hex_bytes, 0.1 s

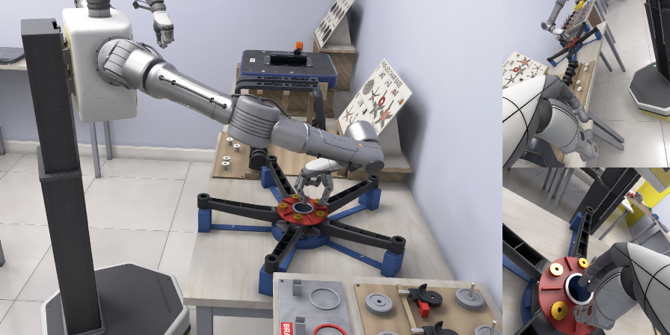R 204 725 1215, 1 100 1, -95 0 31, 29, tips 15 28 134, 26 73 135, 7 74 135, -11 44 71. L -360 528 2119, 0 100 0, -54 0 84, 4, tips 17 -36 122, 19 -66 124, 7 -47 80, -11 -43 71. Base. Camera 1620, 2 46 89, 100 -4 0

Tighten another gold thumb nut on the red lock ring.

7DA8198018007FF58EB77800800800800800800800800800800800800800800800800800800F6F800800800800800800800800800800800800800800800
